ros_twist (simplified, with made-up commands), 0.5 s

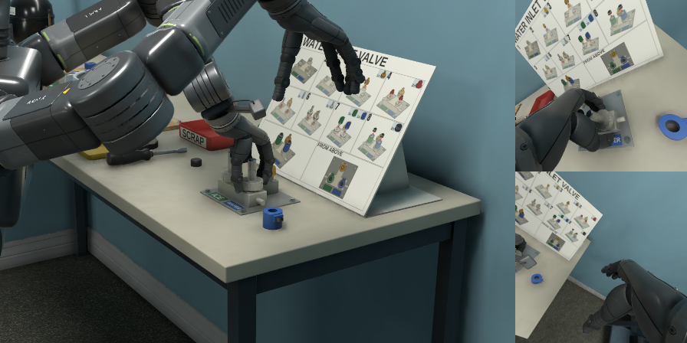R 541 -221 282, 0 0 -100, 92 38 0, 96, tips 15 -12 123, 21 106 124, 4 106 125, -13 107 122, -28 104 102. L 490 49 48, 0 1 -100, -75 -66 0, 49, tips 15 -15 125, 23 -78 125, 6 -78 125, -10 -40 66, -21 -39 59. Camera 261 -1452 564, 15 94 -31, 99 -16 1

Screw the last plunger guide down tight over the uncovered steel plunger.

right_twist: {linear: {x: 0.001, y: 0.000, z: 0.000}, angular: {x: 0.00, y: 0.00, z: 0.00}}
right_gripper: {position: 0.096}
right_thumb: {thumb_x: 0.000, thumb_y: 0.000, thumb_z: 0.000}
right_index: {index_x: 0.000, index_y: 0.000, index_z: 0.000}
right_middle: {middle_x: 0.000, middle_y: 0.000, middle_z: 0.000}
right_ring: {ring_x: 0.000, ring_y: 0.000, ring_z: 0.000}
right_little: {little_x: 0.000, little_y: 0.000, little_z: 0.000}
left_twist: {linear: {x: 0.001, y: 0.000, z: 0.000}, angular: {x: -0.01, y: 0.01, z: -0.21}}
left_gripper: {position: 0.037}
left_thumb: {thumb_x: -0.001, thumb_y: -0.016, thumb_z: 0.000}
left_index: {index_x: 0.000, index_y: 0.001, index_z: 0.000}
left_middle: {middle_x: 0.000, middle_y: 0.003, middle_z: 0.000}
left_ring: {ring_x: 0.000, ring_y: 0.000, ring_z: 0.000}
left_little: {little_x: 0.000, little_y: 0.000, little_z: 0.000}
